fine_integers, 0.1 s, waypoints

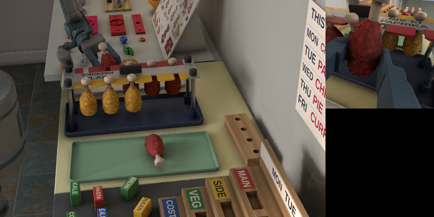R 463 -5 133, 8 -97 -23, -97 -2 -25, 49. Camera 77 -1534 912, 31 80 -52, 93 -38 -2
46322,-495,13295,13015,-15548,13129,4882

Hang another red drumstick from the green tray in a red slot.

45200,-1575,9687,14209,-12803,12437,4468
